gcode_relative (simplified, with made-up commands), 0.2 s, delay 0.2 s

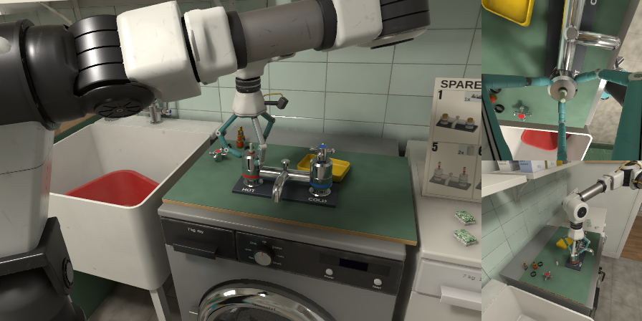R 314 -474 932, 0 0 -100, -54 84 0, 51, tips 0 -30 169, 29 17 174, -27 16 170. Base. Camera -461 -253 1383, 85 -21 -48, -27 -96 -6

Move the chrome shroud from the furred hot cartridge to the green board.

G91 G1 X-0.5 Y-0.1 Z3.3 A0.0 B0.0 C0.0 S31.4
M100 (thumb) 0.0 10.8 -6.9
M100 (index) -11.6 -6.5 -7.5
M100 (middle) 13.5 -7.8 -9.3
